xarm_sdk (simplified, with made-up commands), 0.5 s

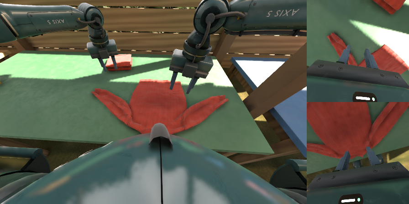R 384 -81 171, -3 10 -99, -21 -97 -9, 51. L 555 247 134, 8 4 -100, 39 -92 -1, 41. Base. Head 3 52. Camera 105 4 434, 62 3 -78, 5 -100 0
right.set_servo_cartesian([384.2, -80.7, 171.1, -174.6, 3.1, -11.7])
right.set_gripper_position(390)
left.set_servo_cartesian([554.8, 246.6, 134.4, -179.6, -5.1, 23.0])
left.set_gripper_position(320)
base.move(0.0, 0.0, 0.0)
head.move(2.9, 51.6)

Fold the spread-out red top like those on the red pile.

right.set_servo_cartesian([371.3, 14.8, 166.1, -170.2, 4.8, -4.0])
left.set_servo_cartesian([569.7, 197.9, 135.8, -179.5, -5.4, 13.4])
base.move(-0.1, 0.0, 0.0)
